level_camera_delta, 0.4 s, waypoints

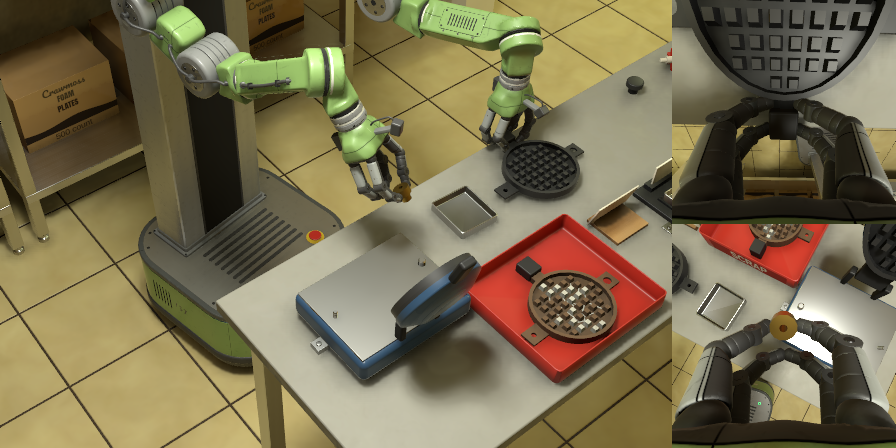R 98 1212 1209, 47 85 -24, -40 -3 -92, 22, tips 19 -19 146, 18 19 146, -18 6 142, -18 -5 142. L 353 1365 1509, 2 100 -2, -79 0 -61, 17, tips 19 16 145, 18 -17 145, -18 -21 146, -18 20 145. Base. Camera 1390, 0 73 68, 100 0 0

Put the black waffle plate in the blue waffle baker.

R500500500500500500484t500519493i503475489m500490495r500511495 L495443497498500499485t500470482i500542472m500546470r500454469 B500500500
